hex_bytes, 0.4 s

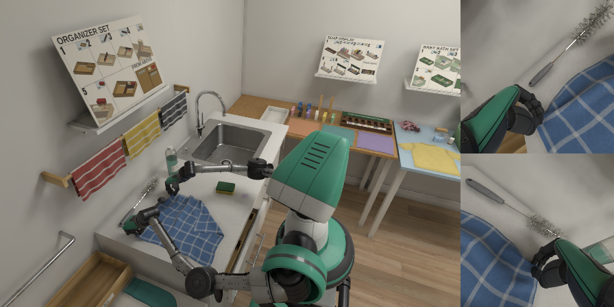R -284 1001 1007, -1 100 1, -90 -1 44, 0, tips 16 43 122, 23 56 124, 6 54 124, -10 43 56, -22 42 51. L -400 1002 762, -2 100 1, 90 3 -43, 0, tips 16 -43 122, 23 -55 124, 6 -53 123, -11 -43 56, -22 -42 51. Base. Camera 1164, 1 59 81, 100 -1 0

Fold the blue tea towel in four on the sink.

7FC7D268B7A08027D2FFF80080080080080080080080080080080080080080080080586068C84A7FE7D4FFF800800800800800800800800800800800800800800800800800800
